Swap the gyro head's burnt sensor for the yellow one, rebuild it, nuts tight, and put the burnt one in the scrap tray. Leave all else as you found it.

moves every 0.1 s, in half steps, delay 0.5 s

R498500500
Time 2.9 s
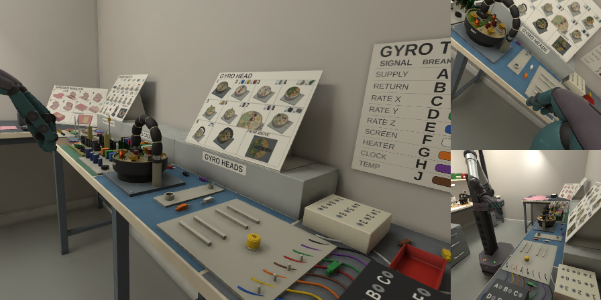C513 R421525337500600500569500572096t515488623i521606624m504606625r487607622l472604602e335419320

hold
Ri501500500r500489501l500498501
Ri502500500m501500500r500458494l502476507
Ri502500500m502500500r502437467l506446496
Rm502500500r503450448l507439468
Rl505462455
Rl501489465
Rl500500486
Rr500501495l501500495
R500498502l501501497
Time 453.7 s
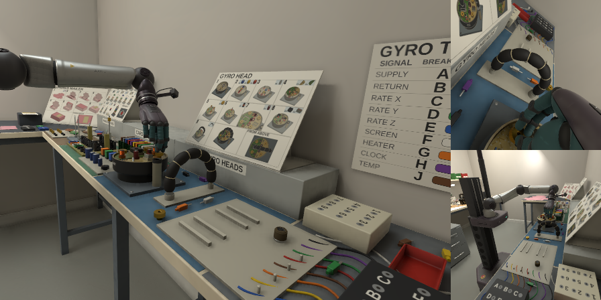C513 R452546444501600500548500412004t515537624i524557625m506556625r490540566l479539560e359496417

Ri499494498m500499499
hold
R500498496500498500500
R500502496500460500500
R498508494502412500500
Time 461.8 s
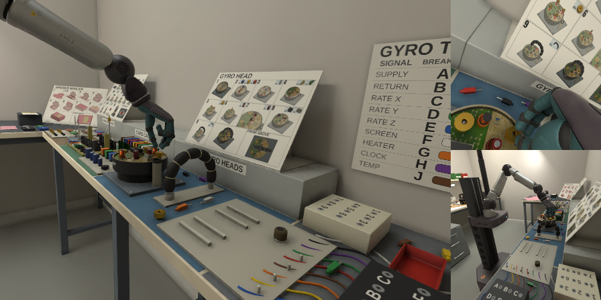C513 R452543443498600499587502549004t515537624i524556625m506556626r490540566l479539560e364448386

R504494500504374500500
R506494500504362502500
R506496500502356502500
R504498498502352502500
R502500498502352502500
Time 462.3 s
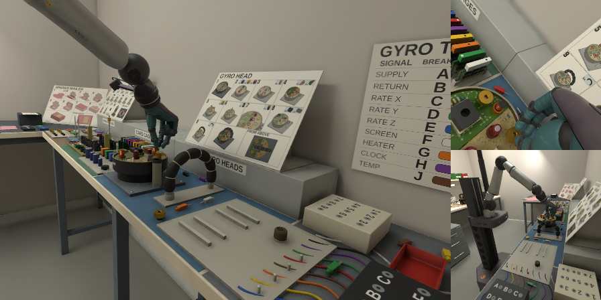C513 R452543443500600498541501591004t515537624i524556625m506556626r490540566l479539560e389440370

R502506498500352502500e578596570
R502514498500354502500
R500526500498352502500
R498532500498374502500
R500528498498456502500
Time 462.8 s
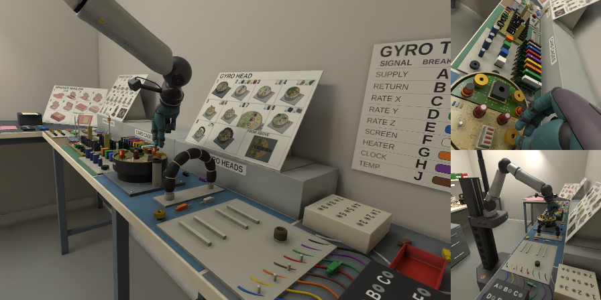C513 R453542444501600500445501583004t515537624i524556625m506556626r490540566l479539560e412449372

R500518496498546500500e500484484
R502512494500608500500e487440452
R502512494500630500500m501501500
R504512494500636502500
R504512494500638500500i500503501m501502501
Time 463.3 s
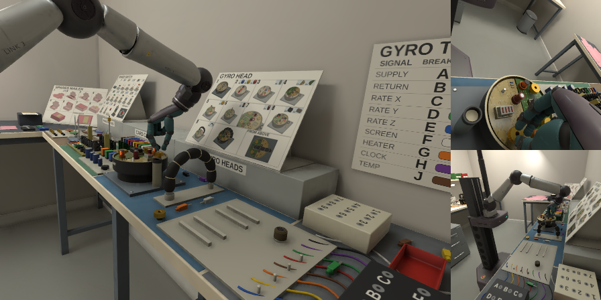C513 R453546444500600501400500490004t515537624i524556625m506556626r490540566l479539560e424469387

R502512494500638500500m500502501
R502512494498636500500i500504502m500503501e419430458
R500512494500636500500e409440471
R500512494498634500500i501505502e402452487
R500512492498626500500i501506502m500503502e404466499
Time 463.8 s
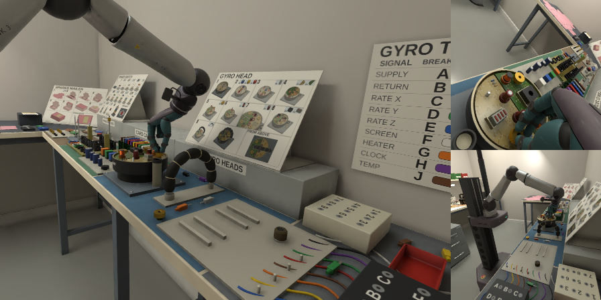C513 R452547444500600500413500549002t515537624i524554624m506555625r490540566l479539560e421458379

R500514492498616500500i501507502e404480517
R498514492498604500500i501507502e399496537
R498516494498594500500i501507502e388514559
R498516494498586500500e376532580
R498518496498584500500
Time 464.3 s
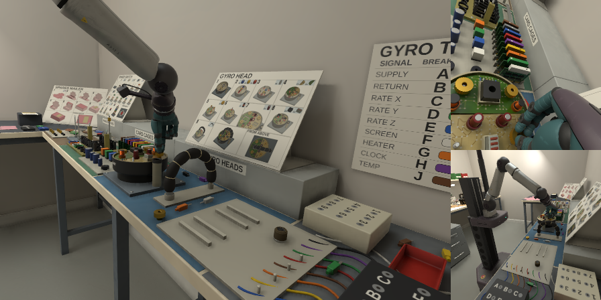C513 R452547444500600500495500600002t515537625i523553625m506556625r490540566l479539560e403443370

R498518496496590500500i502507502m500501502
R498516496496598502500
R496516496496608502500
R496514498498620500500i502508503
R496514498496630500500m500503502
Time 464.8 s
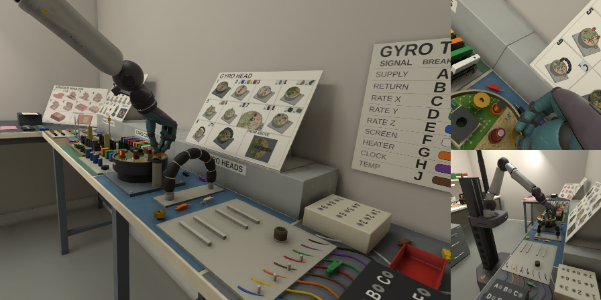C513 R452546443499600501566500575003t515537624i523555625m506557625r490540566l479539560e380442377

R496514500496636500500e493670586
R498516500498636502500i502509502e546636575
R500516500498636502500
R500516500498636502500
R500516500498638502500
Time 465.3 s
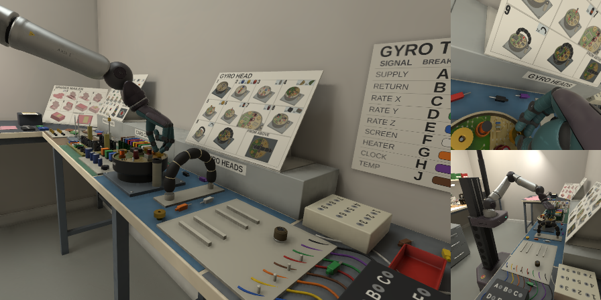C513 R452546444499600501599501510003t515537624i523555625m506556625r490540566l479539560e349469401

R500498498500612502500
R502468498500570504500
R500454496m500500501
R500458496i499497499m500499499
Ri499493498m500498499
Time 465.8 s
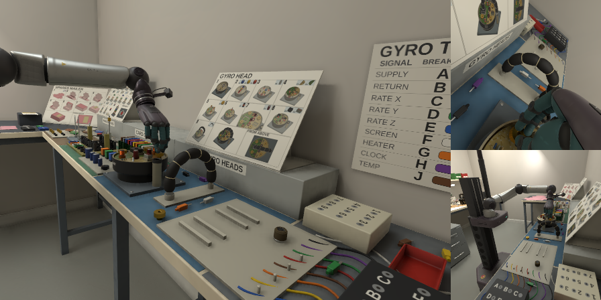C513 R452546444501600500562500421004t515537624i524556625m506557625r490540566l479539560e357495417

Rm500499499
hold
Ri499499500
R500504496502474500500
R498510496502428498500
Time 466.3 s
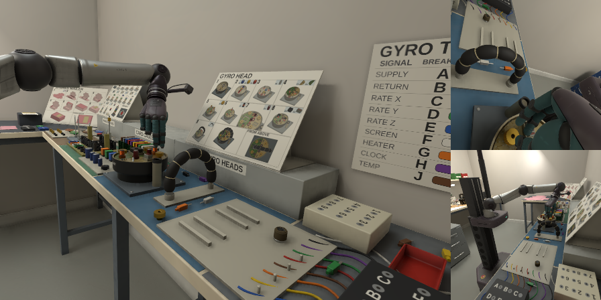C513 R452541444500600500516500401008t515537624i525563627m506558626r490540566l479539560e374495418

R496510496502386498500
R494506494500364498500e363454460
R498500492500358498500
R500498492500356498500
R502498492500358496500e454378419
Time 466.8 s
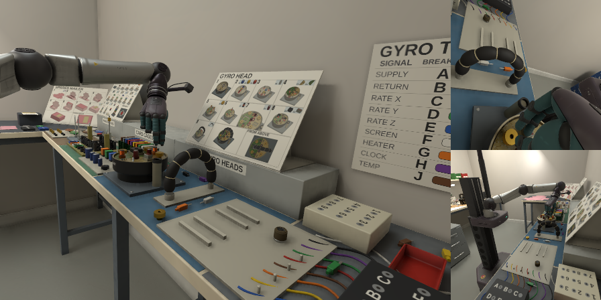C513 R452541444499600500519500402004t515537624i524557626m506557625r490540566l479539560e374495418

R500500492500362496500e505352406
R502500494502372496500e561340394
R502500494502386498500
R502498496502400498500
R500496496502408498500
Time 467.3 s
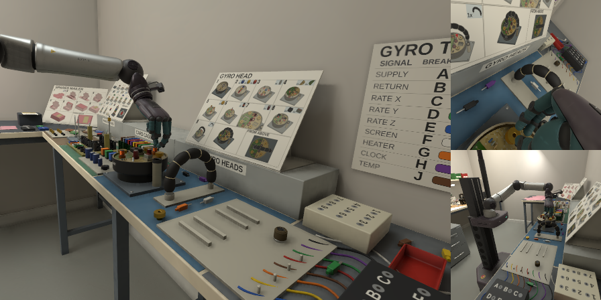C513 R452542444498600501591502458004t515537624i523557626m506557625r490540566l479539560e349482409

R500494498504414498500
R502492498504416498500
R502490498504418498500
R502490500504412498500e604488445
R502492500504400500500e597504469
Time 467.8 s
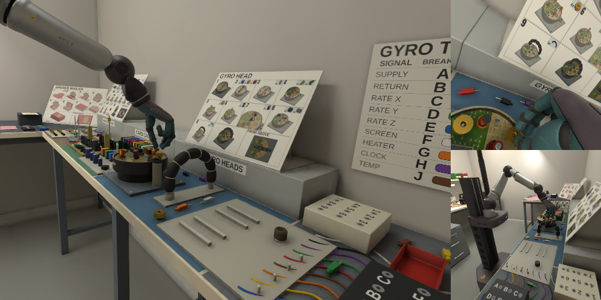C513 R452543443498600499588502547004t515537624i523557626m506557625r490540566l479539560e362451388

R502496500502386500500
R504502500502372502500
R504510500502364502500
R504522498502358502500
R504530498502378502500
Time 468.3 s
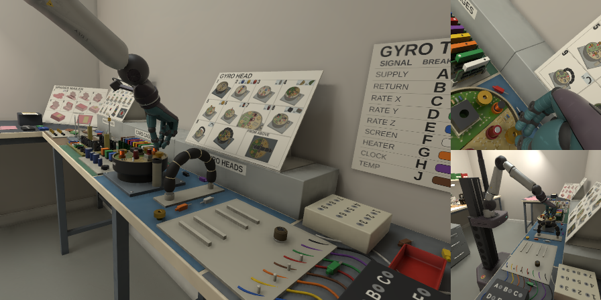C513 R452543443500600499543501590004t515537624i523557626m506557625r490540566l479539560e390440369

R502528496502460502500e537534523
R500520496502550502500e478484493
R498518492500614500500e435450474
R500520492498636502500i501502501e419446472
R500520492498642502500e409454483
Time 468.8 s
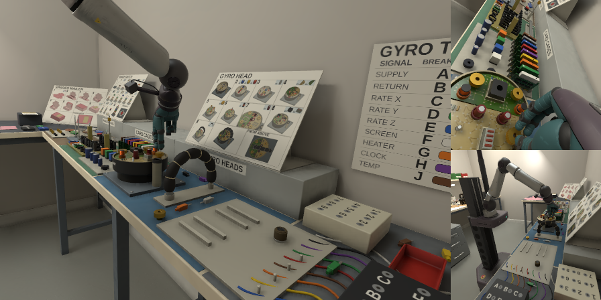C513 R453544444501600499453501588004t515537624i523557626m506557625r490540566l479539560e411448371

R500520490498638502500t502501500i501505502e404466499
R500522490498620500500i501506502e405482519
R498522490498600500500i501507502e403500541
R500522490498586502500i501508502
R500524492496582502500t503501500i501509503m500498502
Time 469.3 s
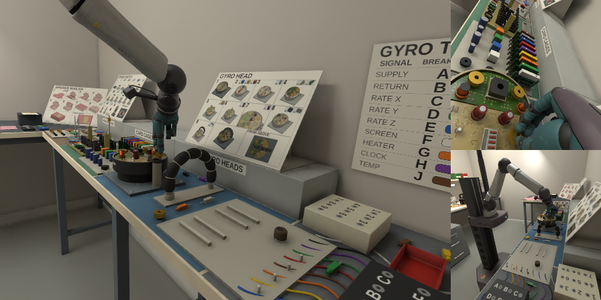C513 R452547444500600501476499597002t514537625i523553624m506556625r490540566l479539560e408446371

R498524492496582502500t504501500i501509503
R498524492496582502500t504501499i502510503
R496524492496586502500m499499502
R496524492496598502500i502510503m499498502
R494522492496612502500i502510503
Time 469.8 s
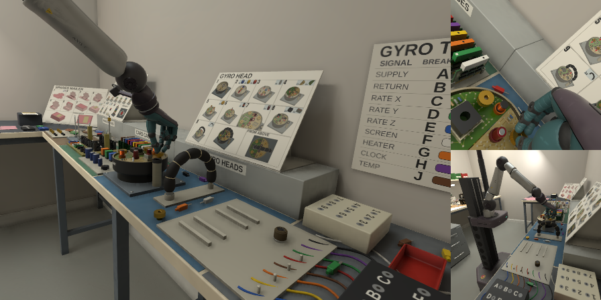C513 R452547444500600501557499582003t513537625i523553624m507558624r490540566l479539560e386441374

R494522492498626504500i501506502
R492520490498634504500t502505500i499496499
R492496488498606504500t499501500i499493498m498495501
R494462494
R498454498498522502500t498499500m499492497
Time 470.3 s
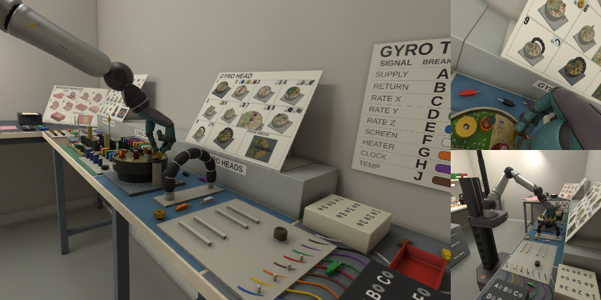C513 R452547444501600502594499533007t515535624i524557626m507558625r490540566l479539560e355459395

R498460498m500492496
Rm501500499
Rm501503500
hold
R502498496t499496501i500503500m500505500
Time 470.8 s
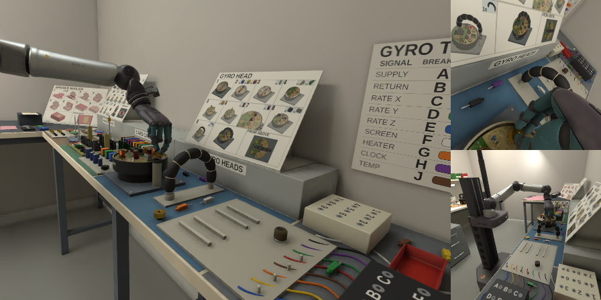C513 R452545444500600500590500456005t516538624i524557626m505560629r490540566l479539560e348487411

R504484484500486500500t499486501i500513500m500514500
R509466466502468500500t500487500
R516458440502440500500e478412445
R522464415502418500500
R525476403500404498500
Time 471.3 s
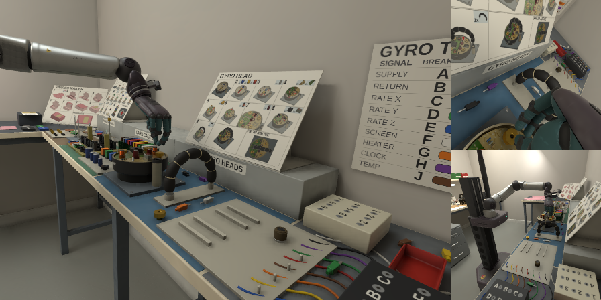C513 R452541444500600500589500454003t516538624i524557626m506556626r490540566l479539560e348485411

R523482403500402498500e552338370
R523486405500406498500e580352362
R523488411500410498500e598374359
R524492415500416498500e614394351
R522494419500420498500e618418351
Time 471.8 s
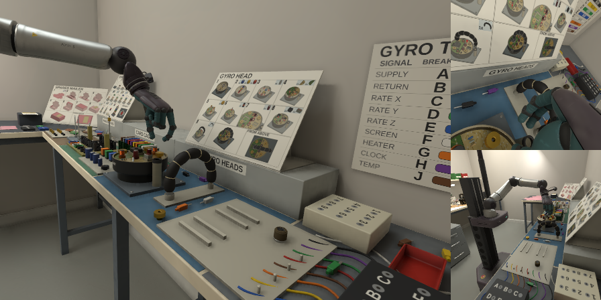C513 R454535436499600501598501482030t515525624i524569626m506570626r490540566l479539560e346472402

R520492421502422500500e604446373
R520492421502420498500e584472416
R520494421502416498500
R522500419502414498500
R523522413502408498500
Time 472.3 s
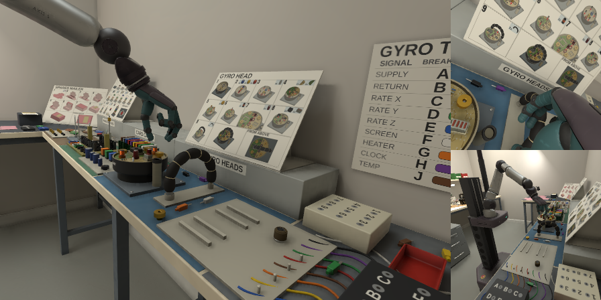C513 R459532416499600500587501550030t515524624i524570626m506570626r490540566l479539560e363441373

R525550409502406500500
R524592417500416500500
R518626431500432500500
R511634452500452500500
R507618466500468500500
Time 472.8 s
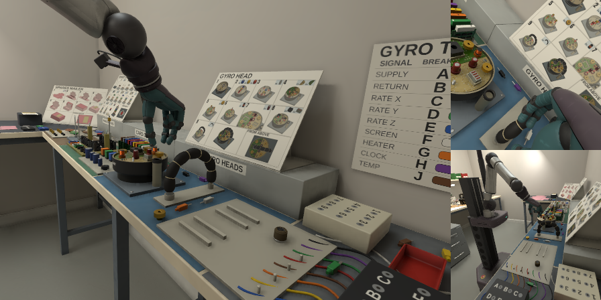C513 R463531399500600500543500590030t515524624i524570626m506570626r490540566l479539560e382434356

R503574482500482500500
R500536490
hold
hold
hold
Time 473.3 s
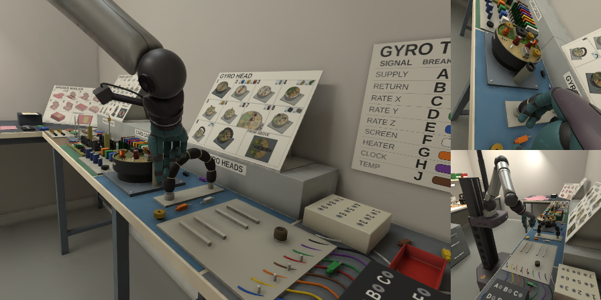C513 R468551383500600500486500599030t515524624i524570626m506570626r490540566l479539560e408444367

hold
hold
R498498500
hold
R498500500
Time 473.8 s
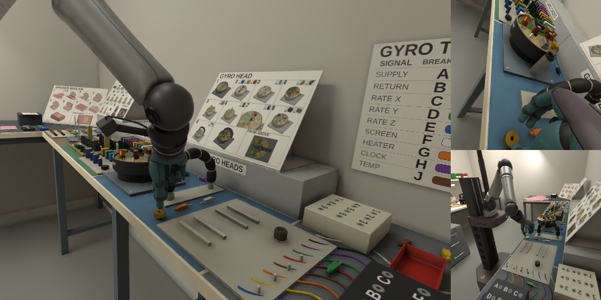C513 R468560381500600500479500598030t515524624i524570626m506570626r490540566l479539560e415449369

R498500500
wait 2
R498514496
R500528494
R500534492
R500530494
R498526496
R498522498
R498516498
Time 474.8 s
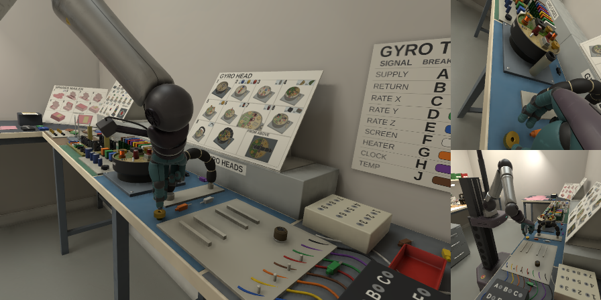C513 R468562381500600500479500598030t515524624i524570626m506570626r490540566l479539560e415449369

Re504508508
hold
Rt500505500i500494500m500494500
hold
Rt500505500i500494500m500494500
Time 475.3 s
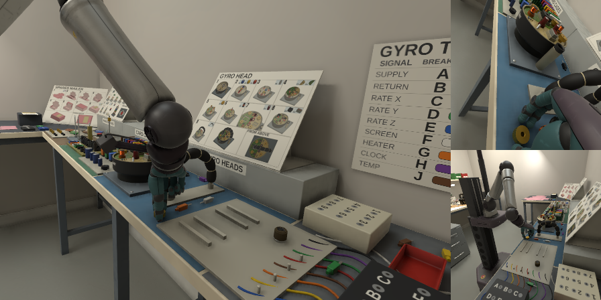C513 R468568381500600500479500598030t515524624i524570626m506570626r490540566l479539560e420452370

Rt500504500i500494500m500494500
Rt500499500i500494500m500494500
Rt500502499i499498499m500498499
Rt500509498i499497499m500497498r500500499l500500499
Rt501516496i499496498m500496497r500500497l501500497
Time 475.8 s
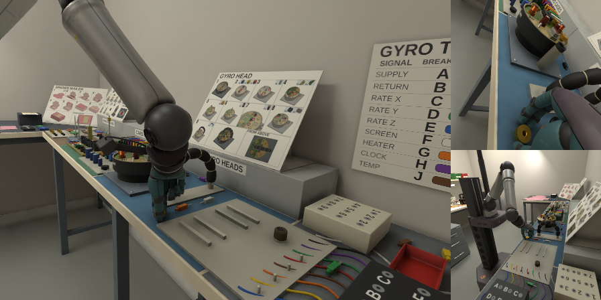C513 R468569381500600500479500598021t515528624i524564626m506565626r490540566l479539560e420453371

Rt501516496i499494498m500495497
Rt501515496i499492498m500492497r500500497l501500497
Rr500500497l500500497
Rm499492497
Rr499500497l500500498
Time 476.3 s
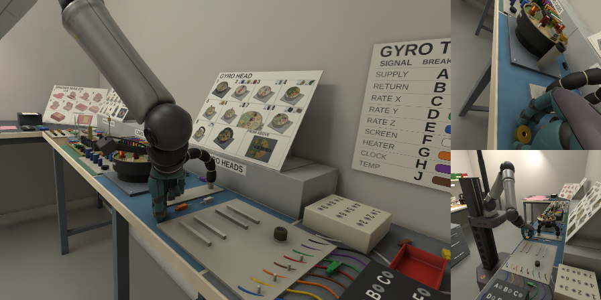C513 R468569381500600500479500598018t515529624i524562626m506562626r490540565l479539559e420453371

Rr499500497l500501498
R500494500
R500466500
R498432502500496500500r500501498l500501498
R488402512500470500500
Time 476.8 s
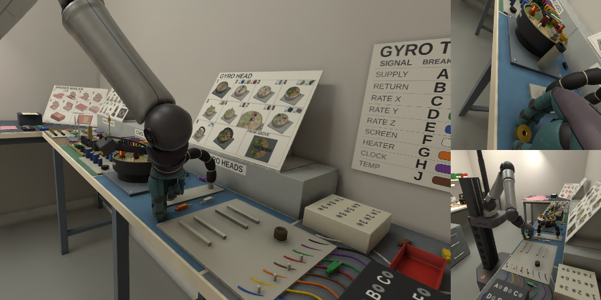C513 R468569381500600500479500598016t515530624i524561626m506562625r491540560l479539554e420453371

R479388529500440500500e456468489
R469382545500408500500r500502499l500501499e464480501
R464382555500388500500e470490509
R458386559498378502500e478496513
R456396563498378502500e481500519
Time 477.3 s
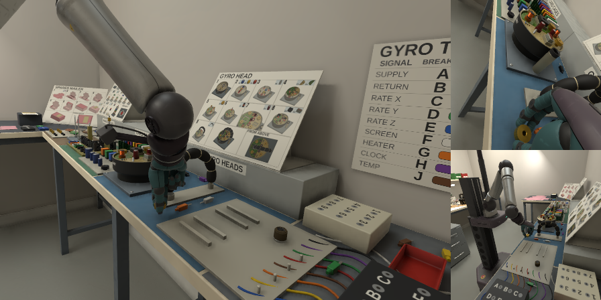C513 R468562381500600500477500597016t515530624i524561626m506562625r490541557l478541552e417451370

R448430576498398502500e481506527
R441472590500424502500e479510535
R429512606500456502500e477514541
R421530616e475514543
R418540622e473516545
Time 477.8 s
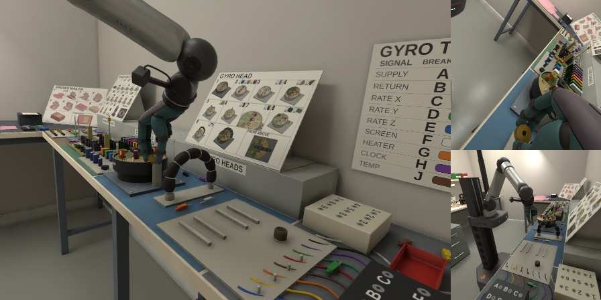C513 R461537392500600500418500557016t515530624i524561626m506562625r490543556l478542550e409446369

R419542620e475520545
R437552594
R458560561
R481546529
hold
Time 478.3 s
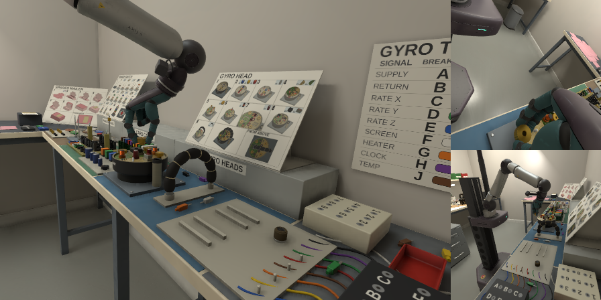C513 R447534413500600500401500516016t515530624i524561626m506562625r490543556l478542550e404447376

Rt502515496i498492497m500494498
hold
hold
hold
Rt501510497i499494498m500495498
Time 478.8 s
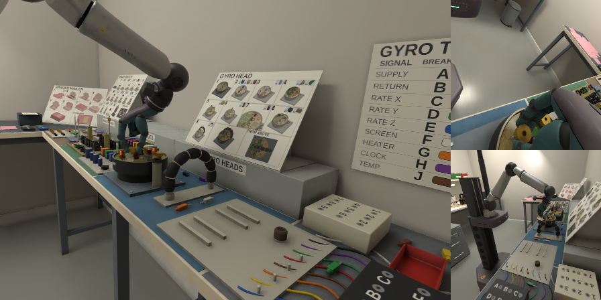C513 R437545430500600499401500517016t515530624i524561626m506562625r490543556l478542550e401452385

R500500496
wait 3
R502502496
R502506496
R502510496
R500510498
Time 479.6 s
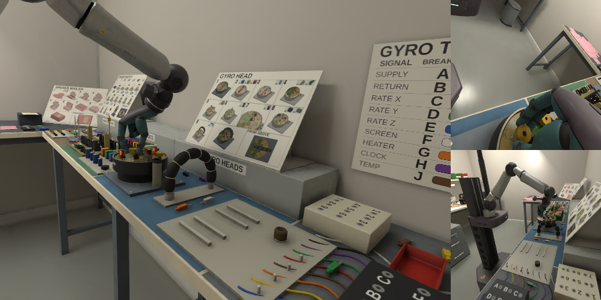C513 R437546430500600500401500517017t515530624i524561626m506562626r490543556l478542550e401452385

R500510498
R500510498
R500510498
R500508498
R500506498
hold
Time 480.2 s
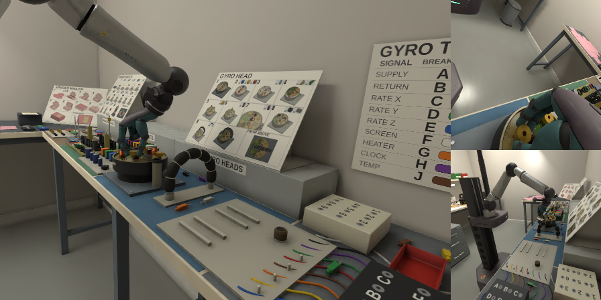C513 R437547430500600500401500517017t515530624i524561626m506562626r490543556l478542550e402453385

hold
hold
Rt500505499i499497499m500498499
Rt500499500i500499500m500499500
Rt500498500i500502500m500502500
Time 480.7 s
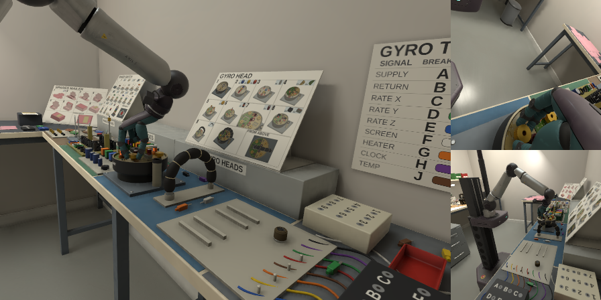C513 R437549430499600500401499517017t516530624i524561626m506562626r490543556l478542550e403454386

Rt500496500i500504500m500504500
Rt500494500i500508500m500508500r500499502l500499501
Rt500496500i499508500r500497503l501498505
Ri500504500m500503500r500498506l501499504
Rr500499504l501498504
Rr500500503l500499504
Rr500500502l500499504
Rr500500502
Rr500500502l501500502
Rr500500502
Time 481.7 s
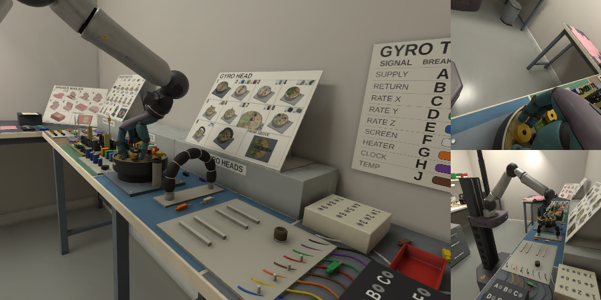C513 R437550430500600500401500517032t515524624i524571626m506570626r490540559l478540554e403454386

Rr500500502
R500490496
R500472496r500500501
R500466496
R500474498
hold
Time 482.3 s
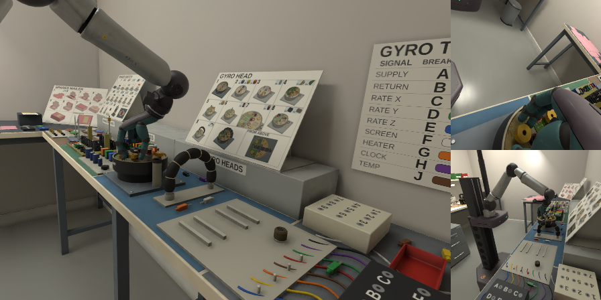C513 R437550430500600500401500517032t515523624i524571626m506570626r490540565l479539560e403454386

hold
hold
R502484498500486500500t500505500i500493499m500494499
R504472500500470498500e498506510
R504472500500460498500i499494500m500494500e498510514
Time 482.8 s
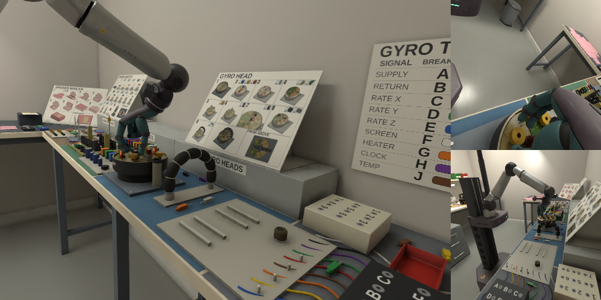C513 R437545430500600500401500517032t515523624i524571626m506570626r490540566l479539560e402452384

R502484500500456500500t499504500i499496500m500495500
R500494498500456500500t499504500i500496500m500495500
R500500498500456500500t500504500i500495500m500495500
R498506498500458500500t500504500i500496500m500495500
R498512498500458500500t500504500i500496500e516512508
R498522498500458500500t500504500e524514503
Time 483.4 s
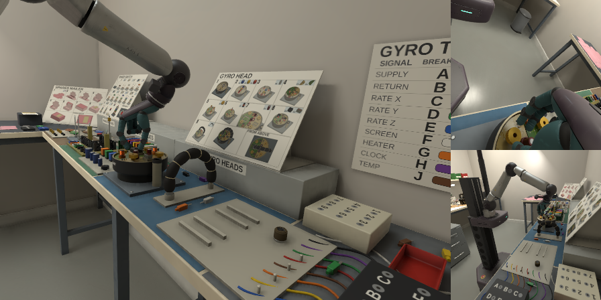C513 R437542430500600500400500503021t516528624i524564625m506564625r490540566l479539560e402453385

R500530498500466500500t500503499m500498499e528514499
R500528498500516500500t501511496i499494498m500494497r500501498l500500498
R502518496500572500500t500503499i500498499m500499499r500501500l500500499
R504512496502614500500t501508498i499496499m500497499r500500498l500500498
R504510496502630500500t501512496i498494498m500495498r500500497l501500497e489458454
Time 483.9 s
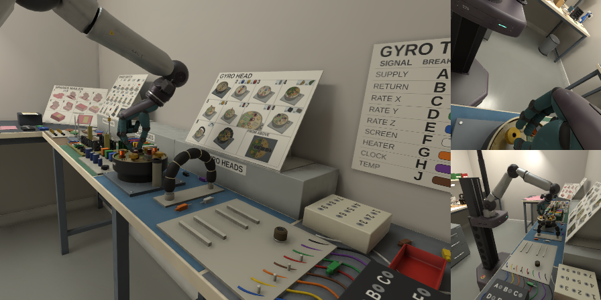C513 R437542430500600500404500471008t515534624i524558625m506557625r490540566l479539560e403455388

R504510498502634500500e473452451
R502510498500634500500t499494503i500504502m500504502r500500502l500500502e456448447
R502510498500634500500i501506502m500505502r500499503l500500502e448448443
R502510498500634500500i501507503r500500502e438450440
R500512496500636500500t500492502r500500502l500500501e432452440
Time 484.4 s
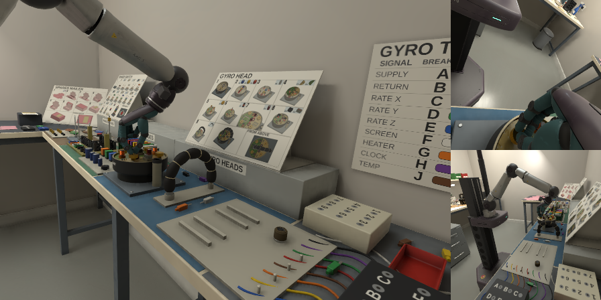C513 R437546430500600500400500491000t515541622i524553624m506553624r490541565l479539558e407454384

R498512496500636500500t500491502i501506502e422458444
R498512496500636500500t500491502m500502501l500500501e420464448
R498512494500632500500t500490502i502508502e425474456
R496512492500612500500i502508502
R496514492500592500500t501490503i502509503
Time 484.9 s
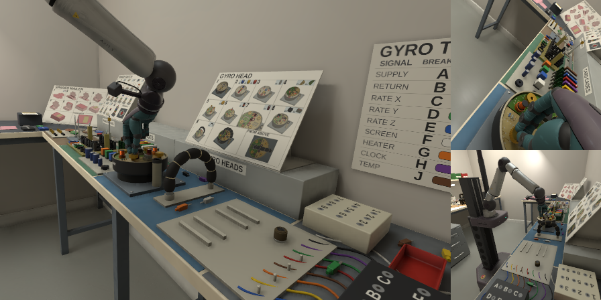C513 R437546429500600500438500578000t515543623i523554624m506555625r490540565l479539558e398443372

R496514494500576500500t501490503
R496514494498572502500t502489503i502509503
R496516496498572502500m500502501
R496516496498572500500t501488503i502510502e370552584
R494516496498572500500t501488503i502510503e359572592
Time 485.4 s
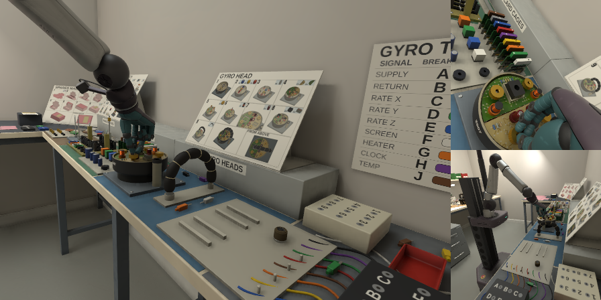C513 R437546429500600500529500596000t514540623i523554624m506556625r490540566l479539559e381435361

R494516498498578500500t501487503i502511503m500502502e357596596
R494516498498590500500e355624602
R496516498498600500500t500496501
R496514500498614500500t500506499
R496514500498624502500t499509498
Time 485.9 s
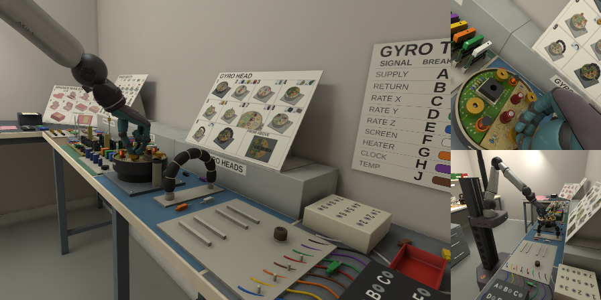C513 R437546429500600500575500566000t515540623i523554625m506556625r490540566l479539559e362439369

R498514502500632502500i502510502m500501501
R498516502500634502500m500500501
R500516502500634502500i502510503
R500514502500634502500e594576579
R502514502500634502500e612556569
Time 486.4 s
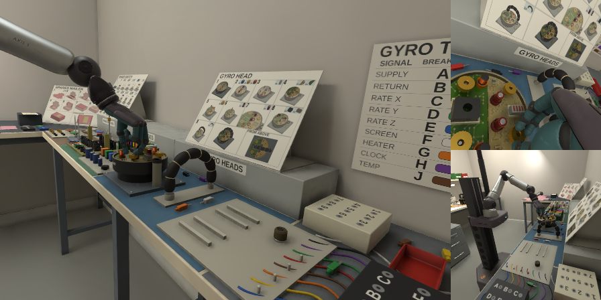C513 R436545429500600500600500505011t516530626i523556625m506557625r490540566l479539559e333465390

R502512502500630502500m501499501e622530554
R504490500502594502500i503510502e599480525
R504466498502552502500e564442498
R502460498e532440487
Ri499494499m499500499
